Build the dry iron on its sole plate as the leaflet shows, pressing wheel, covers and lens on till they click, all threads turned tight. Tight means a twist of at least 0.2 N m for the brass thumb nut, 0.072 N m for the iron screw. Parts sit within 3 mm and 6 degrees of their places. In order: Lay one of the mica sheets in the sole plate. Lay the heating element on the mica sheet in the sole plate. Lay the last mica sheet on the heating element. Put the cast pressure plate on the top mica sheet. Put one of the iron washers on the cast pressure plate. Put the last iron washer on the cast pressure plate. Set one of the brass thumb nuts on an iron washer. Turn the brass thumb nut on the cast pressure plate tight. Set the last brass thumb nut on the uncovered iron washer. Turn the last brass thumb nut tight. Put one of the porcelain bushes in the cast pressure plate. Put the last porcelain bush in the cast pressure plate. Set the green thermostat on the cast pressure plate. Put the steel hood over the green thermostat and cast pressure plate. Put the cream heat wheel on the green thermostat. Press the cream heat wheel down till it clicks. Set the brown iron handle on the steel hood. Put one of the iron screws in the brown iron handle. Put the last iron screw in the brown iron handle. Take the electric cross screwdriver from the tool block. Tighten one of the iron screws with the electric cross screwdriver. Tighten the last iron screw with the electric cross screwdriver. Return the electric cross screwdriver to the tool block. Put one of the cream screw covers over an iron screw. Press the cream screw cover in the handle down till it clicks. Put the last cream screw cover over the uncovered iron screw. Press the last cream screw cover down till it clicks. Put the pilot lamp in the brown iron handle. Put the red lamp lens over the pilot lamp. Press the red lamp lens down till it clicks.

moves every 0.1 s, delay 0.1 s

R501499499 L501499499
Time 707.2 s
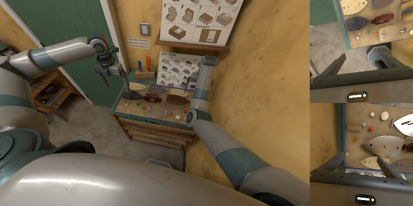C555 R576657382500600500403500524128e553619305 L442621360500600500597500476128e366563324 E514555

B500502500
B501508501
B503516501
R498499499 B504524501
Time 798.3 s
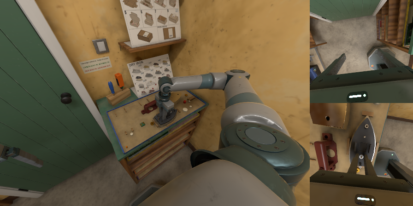C544 R513646362500600500555500416021e598571360 L366624273500600500583500556128e341567193 E466544

R500500499
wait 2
R501487499e498491502
R504475501500501500507e502486501
R518468508500506500500
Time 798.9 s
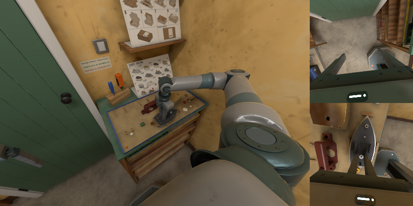C544 R513644362500600500555500416021e598571360 L366624273500600500583500556128e341567193 E466544

R535471516500511500500
R554481525500517500500
R567490532500521500500
R574497536500524500500
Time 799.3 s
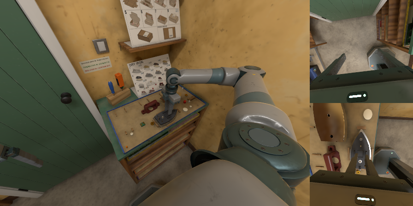C544 R525636368500600500543500410028e607565356 L366624273500600500583500556128e341567193 E466544

R576499537500525500500
R576499537500525500500
R577499536501525499500
R577499537501525499500
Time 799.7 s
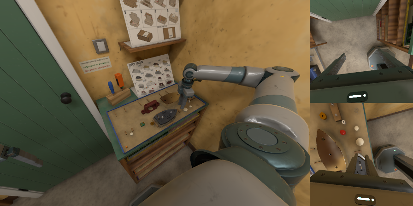C544 R549636380499600499516499401028e623559342 L366624274500600500583500556128e341567193 E466544

R577499536501525499500
R574501535500525500500
R569503533501524500500
R552513525501518499500
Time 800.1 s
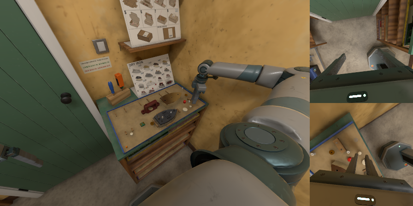C544 R574636393499600499487499401028e632555332 L366624274500600500583500556128e341567193 E466544

R534522516501511499500
R516525507
R506521502
R501512499
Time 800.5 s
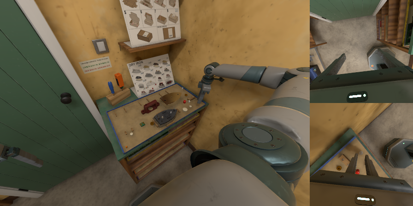C544 R586643398500600499474499403028e633555330 L366624274500600500583500556128e340567193 E466544

hold
R500501498
hold
R500499499
hold
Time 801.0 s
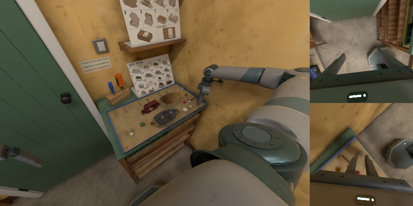C544 R586645398500600500474500403028e633555331 L366624274500600500583500556128e341567193 E466544

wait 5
R501508500500505500500
R501517500500509500500
R501521500500510500500
R501518499
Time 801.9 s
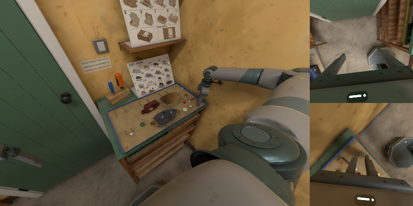C544 R586649399500600500469500405028e632555331 L366624274500600500583500556128e341567193 E466544

R500511499
hold
hold
R500499499500501500487
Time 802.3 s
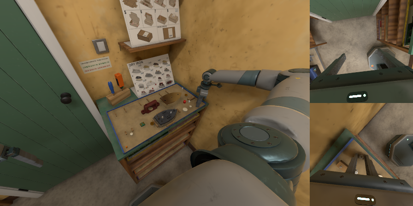C544 R586653399500600500465500406028e632556332 L366624274500600500583500556128e341567193 E466544

hold
R500499499500500500497
hold
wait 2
R500485499
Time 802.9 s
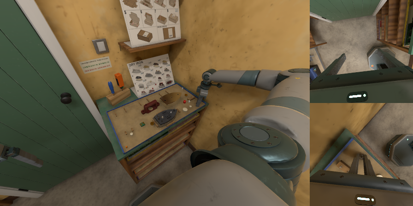C544 R586653399500600500465500406017e632556332 L366624274500600500583500556128e341567193 E466544

R498470498
R488456493500495500500
R474454487500488500500
R453466477500478500500
